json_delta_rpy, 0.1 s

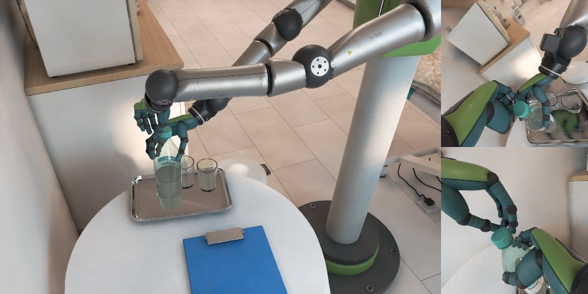R 727 219 195, 29 81 -51, 94 -34 1, 59, tips 14 8 124, 21 78 125, 4 86 124, -12 88 121, -27 81 109. L 729 213 275, 1 -2 -100, -33 94 -2, 1, tips 4 -43 117, 23 -66 125, 5 -52 121, -12 -59 122, -28 -61 109. Camera 674 1051 896, -9 -77 -64, -99 13 -1

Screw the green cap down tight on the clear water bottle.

{"right": {"position": {"x": 0.0, "y": -0.1, "z": 0.0}, "grip": 0.46, "index": {"index_x": 0.2, "index_y": 1.1, "index_z": 0.9}}, "left": {"position": {"x": 0.0, "y": -0.1, "z": 0.0}, "grip": 0.00, "thumb": {"thumb_x": 1.0, "thumb_y": 14.2, "thumb_z": 6.7}, "index": {"index_x": 1.8, "index_y": -17.4, "index_z": 6.6}}}
